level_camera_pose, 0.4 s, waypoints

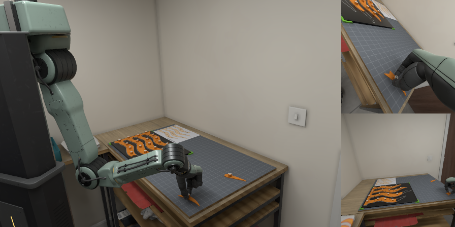R 29 585 818, 1 100 2, 49 -2 87, 3, tips 19 40 149, 21 70 150, 8 53 84, -13 49 76. Base. Camera 628, -2 29 96, 100 7 0
R507646455501600502549498587003t500500500i500500500m500500500r500500500 B500500500

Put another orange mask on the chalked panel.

R505638462501600502548498588000t500505499i500496499m500500497r500501497
